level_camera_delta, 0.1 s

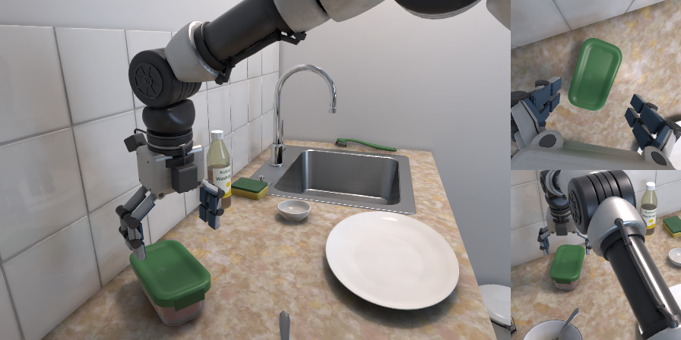R -132 296 510, -6 99 10, 76 -2 65, 120. Camera 428, 0 34 94, 100 1 0

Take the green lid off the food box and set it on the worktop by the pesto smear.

R484517506500509503500
